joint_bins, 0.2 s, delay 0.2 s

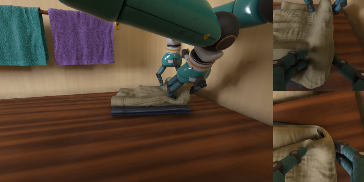R joints 99 58 -68 52 -101 75 -59, 716 -367 849, 26 -9 -96, -23 -97 3, 47, tips 0 -34 146, 12 31 147, -12 31 147. L joints 118 -11 -84 47 -132 64 -6, 549 -318 850, 66 -23 -72, -25 -96 9, 47, tips 0 34 145, 12 -30 146, -12 -31 147. Torso joints 396. Base. Head -18 15. Camera 186 -29 970, 92 -30 -26, -31 -95 0

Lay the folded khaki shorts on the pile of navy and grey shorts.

129 128 126 128 125 131 129 102 128 128 128 128 128 128 128 128 128 128 126 129 126 126 124 131 101 128 128 128 128 128 128 128 129 128 128 128 128 128 128 128
